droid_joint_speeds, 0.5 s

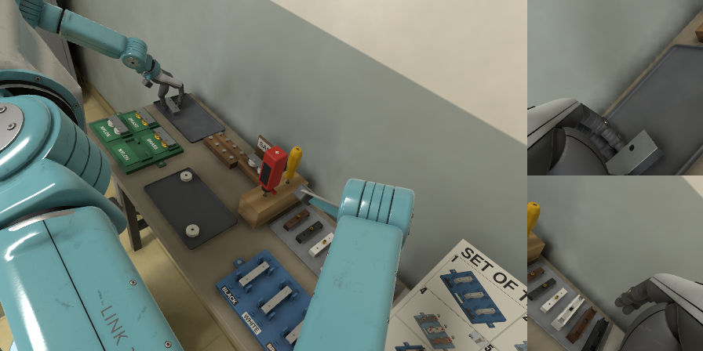R joints 118 101 -114 124 69 -57 29, 405 -441 264, 0 0 -100, 100 0 0, 96, tips 15 -12 123, 21 106 124, 4 106 125. L joints 49 55 -72 82 43 -33 38, 533 354 22, 0 0 -100, -100 10 0, 22, tips 15 -24 125, 24 -62 126, 7 -61 126. Torso joints 338. Base. Camera 42 -502 706, 56 44 -71, 73 -66 17

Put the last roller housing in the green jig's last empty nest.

[0.00, 0.00, 0.00, 0.00, 0.00, 0.00, 0.00, 0.00, 0.000, 0.000, 0.000, 0.000, 0.000, 0.000, 0.000, 0.000, 0.000, 0.11, 0.14, -0.03, 0.17, 0.26, -0.04, -0.28, 0.96, 0.004, -0.045, -0.012, -0.002, 0.021, -0.007, -0.002, 0.012, -0.007, 0.000, 0.000, 0.000, 0.000]
